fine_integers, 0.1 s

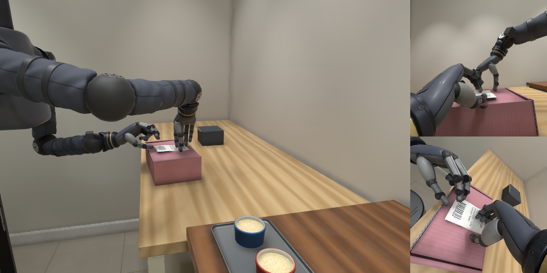R 549 -32 99, -4 -3 -100, 4 100 -3, 40, tips 15 19 124, 21 74 125, 3 74 125, -12 75 122, -27 77 109. L 459 -7 116, 79 -48 -39, -55 -27 -79, 25, tips 18 -26 124, 24 -66 125, 6 -65 125, -10 -40 66, -21 -39 60. Base. Camera 404 -914 357, 25 94 -25, 97 -26 0
54926,-3227,9865,-678,-30993,417,4007,1529,1888,12449,2124,7416,12541,345,7373,12488,-1229,7495,12174,-2738,7722,10915,45891,-715,11577,-17015,17144,-15624,2480,1752,-2585,12438,2412,-6593,12550,613,-6537,12495,-968,-4029,6624,-2148,-3902,5958,0,0,0

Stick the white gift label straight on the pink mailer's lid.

55028,-3394,9119,-699,-30881,650,4360,1544,1899,12450,2129,7480,12543,348,8168,12790,-1232,7484,12172,-2732,7709,10915,45399,-752,11464,-17036,17156,-15619,2288,1626,-2772,12432,2410,-6600,12548,612,-6556,12502,-968,-4030,6566,-2140,-3877,5969,13,0,4
